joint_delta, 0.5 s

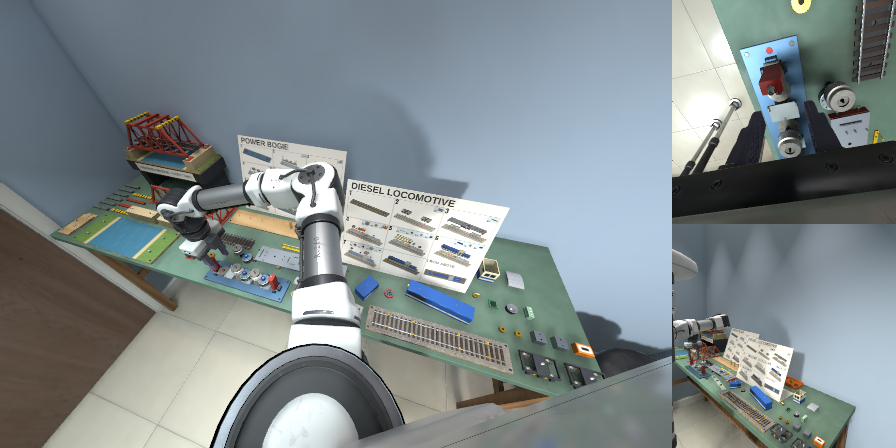R joints 16 96 -104 91 -83 80 13, 719 244 88, -3 -6 -100, 87 -50 0, 45. Torso joints 684. Base. Camera 247 -18 675, 66 -16 -73, -23 -97 0

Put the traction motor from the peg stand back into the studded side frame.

R623526526563505485443501 B500500500
